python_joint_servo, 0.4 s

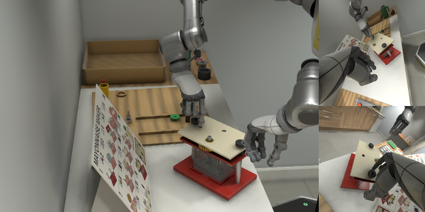R joints 89 41 -89 88 120 -43 -41, 662 -4 171, 0 0 -100, -3 100 0, 51, tips 11 5 133, 16 97 135, 7 47 80, -11 44 71. L joints 50 64 -28 90 105 -84 -46, 654 359 248, 0 0 -100, -22 98 0, 14, tips 16 -35 134, 25 -66 135, 6 -66 135, -11 -66 131. Torso joints 811. Base. Camera 1283 1121 925, -36 -80 -49, -91 41 0
right.servo_j([1.546, 0.708, -1.558, 1.538, 2.095, -0.757, -0.716])
right.gripper.move(0.051)
right.move_thumb(0.011, 0.005, 0.133)
right.move_index(0.016, 0.097, 0.135)
right.move_middle(0.007, 0.047, 0.080)
right.move_ring(-0.011, 0.044, 0.071)
left.servo_j([0.868, 1.121, -0.490, 1.576, 1.825, -1.463, -0.802])
left.gripper.move(0.014)
left.move_thumb(0.016, -0.035, 0.134)
left.move_index(0.025, -0.066, 0.135)
left.move_middle(0.006, -0.066, 0.135)
left.move_ring(-0.011, -0.066, 0.131)
torso.move(0.811)
base.move(0.000, 0.000, 0.000)

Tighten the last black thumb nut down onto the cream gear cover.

right.servo_j([1.540, 0.712, -1.550, 1.527, 2.100, -0.770, -0.730])
left.move_thumb(0.016, -0.036, 0.134)
